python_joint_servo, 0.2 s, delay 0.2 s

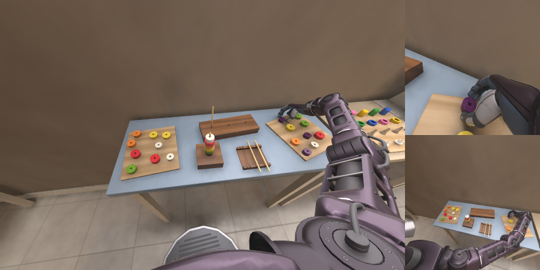R joints 54 60 -35 37 95 -63 -23, 540 -518 886, 6 37 -93, 99 -16 0, 32, tips 13 17 104, 20 62 105, 5 62 105, -8 34 55, -18 33 50. Torso joints 635. Base. Camera 127 -19 1352, 64 -13 -76, -20 -98 0
arm.servo_j([0.941, 1.044, -0.605, 0.651, 1.664, -1.100, -0.400])
arm.gripper.move(0.032)
arm.move_thumb(0.013, 0.017, 0.104)
arm.move_index(0.020, 0.062, 0.105)
arm.move_middle(0.005, 0.062, 0.105)
arm.move_ring(-0.008, 0.034, 0.055)
arm.move_little(-0.018, 0.033, 0.050)
torso.move(0.635)
base.move(0.000, 0.000, 0.000)

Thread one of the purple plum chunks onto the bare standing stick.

arm.gripper.move(0.024)
arm.move_thumb(0.013, 0.019, 0.104)
arm.move_index(0.020, 0.056, 0.105)
arm.move_middle(0.006, 0.058, 0.105)
arm.move_little(-0.018, 0.033, 0.049)
